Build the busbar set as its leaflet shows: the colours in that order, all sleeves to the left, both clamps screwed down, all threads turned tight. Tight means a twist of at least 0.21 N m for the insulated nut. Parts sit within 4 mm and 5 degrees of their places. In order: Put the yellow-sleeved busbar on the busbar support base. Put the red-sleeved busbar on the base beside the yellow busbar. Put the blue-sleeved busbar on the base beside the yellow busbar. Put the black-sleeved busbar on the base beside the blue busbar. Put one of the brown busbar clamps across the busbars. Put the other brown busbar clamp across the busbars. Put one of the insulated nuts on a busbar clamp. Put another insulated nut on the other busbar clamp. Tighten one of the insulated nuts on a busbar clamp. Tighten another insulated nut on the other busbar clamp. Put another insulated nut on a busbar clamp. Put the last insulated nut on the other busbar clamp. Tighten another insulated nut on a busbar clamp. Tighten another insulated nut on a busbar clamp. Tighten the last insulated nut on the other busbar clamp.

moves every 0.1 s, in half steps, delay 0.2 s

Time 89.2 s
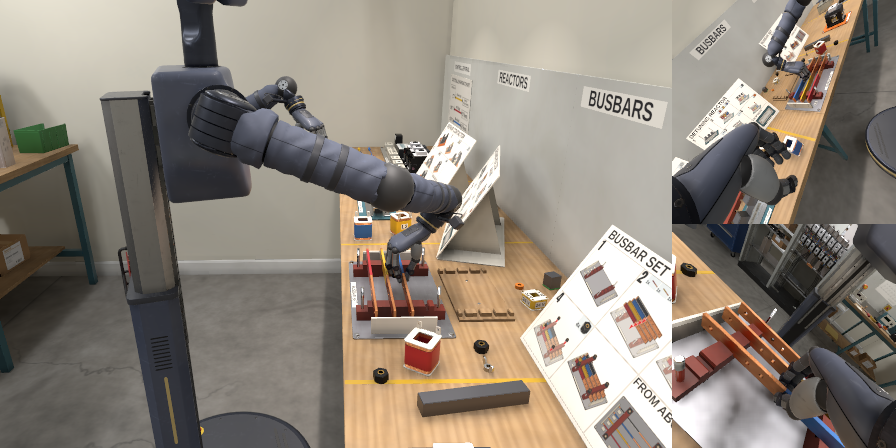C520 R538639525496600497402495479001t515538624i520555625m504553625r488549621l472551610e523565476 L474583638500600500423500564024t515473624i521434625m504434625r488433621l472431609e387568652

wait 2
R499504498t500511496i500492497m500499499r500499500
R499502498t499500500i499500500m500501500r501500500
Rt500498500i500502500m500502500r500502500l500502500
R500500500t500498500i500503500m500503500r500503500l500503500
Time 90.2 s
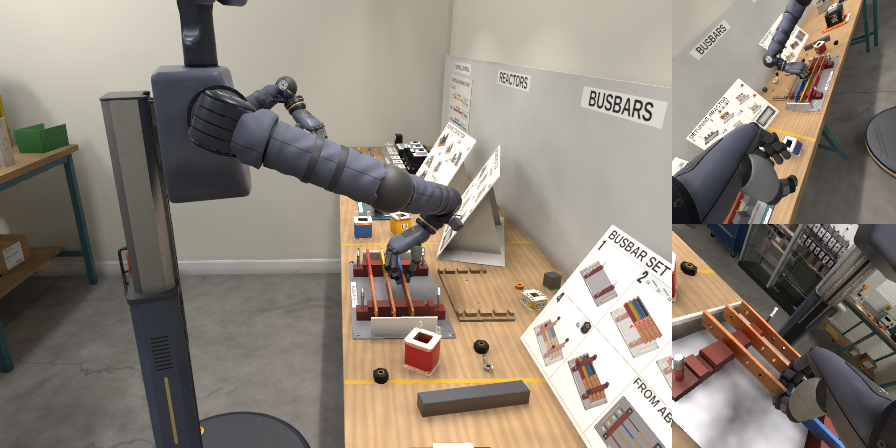C520 R538638525496600497402495478008t515534624i520559625m504556624r487553621l472556610e523565476 L474583638500600500423500564024t515473624i521434625m504434625r488433621l472431609e387568652

R498420489502508499500m500506500e514460459
R497408478500518500500m500499500e512452443
R494424456500540500500
R492450435500560500500
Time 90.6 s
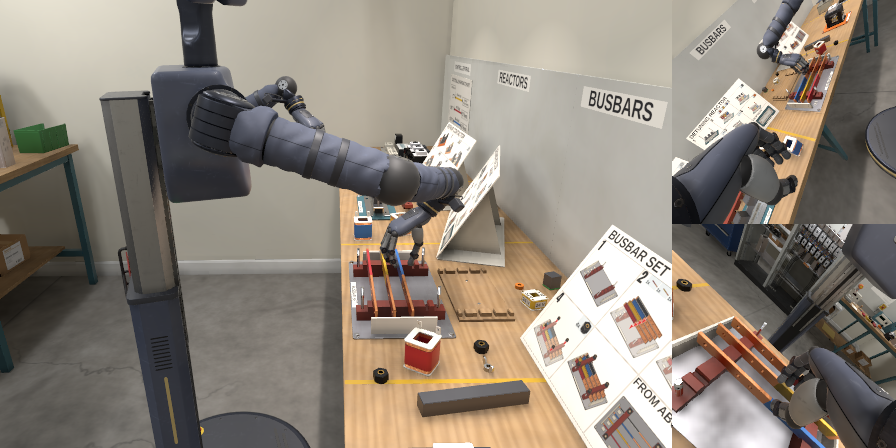C520 R538621523496600497401496485026t515527624i521567625m504569625r487567621l472569610e526557467 L474583639500600500423500564024t515473624i521434625m504434625r488433621l472431609e387568652

R490470425500568500500
R490484427502566499500
R491492443502552499500
R491494462501534502500
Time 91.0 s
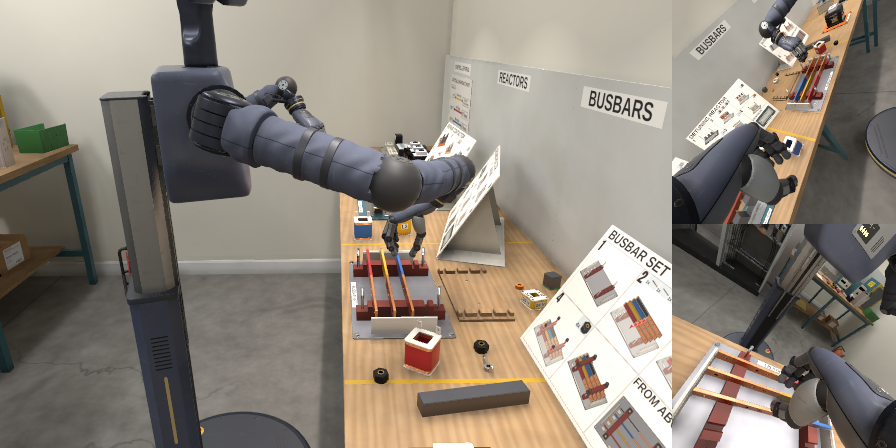C520 R536614510497600499404497527025t515527624i521567625m504567625r487567621l472569610e522554447 L474583638500600500423500564024t515473624i521434625m504434625r488433621l472431609e387568652

R498496482500518500500
R499500496500508500500
hold
hold
